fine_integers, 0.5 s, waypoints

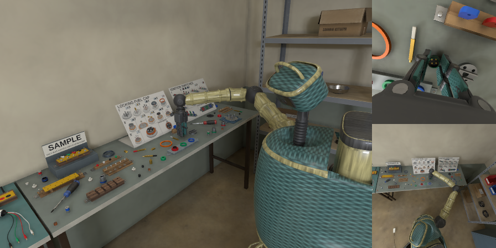R 825 -337 33, 0 0 -100, -22 -98 0, 25. Base. Camera -51 908 735, 52 -76 -39, -84 -54 -6
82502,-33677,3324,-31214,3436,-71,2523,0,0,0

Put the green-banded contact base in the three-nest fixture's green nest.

78528,-27104,7088,-30986,5206,25,1959,6,0,2
